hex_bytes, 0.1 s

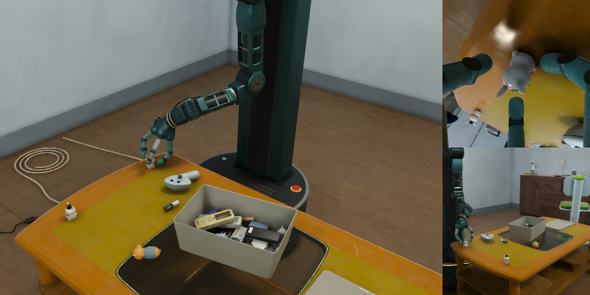R -240 871 1417, -40 86 -30, 79 16 -59, 57, tips 0 -37 152, 32 19 152, -32 18 152. Camera 905, 1 50 87, 100 -2 0

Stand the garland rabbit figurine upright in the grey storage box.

800800800800800800ACF800800800800800800800800800
